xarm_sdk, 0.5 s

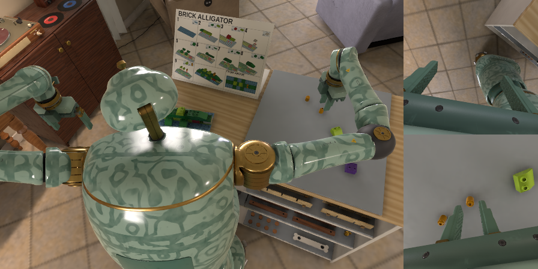R 510 -539 61, 1 0 -100, -99 -15 -1, 28. L 335 353 197, 0 0 -100, 0 -100 0, 110. Base. Camera -162 -183 857, 56 11 -82, 5 -99 -11
right.set_servo_cartesian([510.5, -538.6, 61.0, -179.6, 0.1, -81.2])
right.set_gripper_position(219)
left.set_servo_cartesian([334.9, 353.3, 196.6, 180.0, 0.0, 0.1])
left.set_gripper_position(850)
base.move(0.0, 0.0, 0.0)

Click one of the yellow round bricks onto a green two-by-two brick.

right.set_servo_cartesian([512.1, -536.8, 42.6, -179.5, -0.2, -81.3])
left.set_servo_cartesian([334.9, 353.4, 196.5, 180.0, 0.0, 0.1])
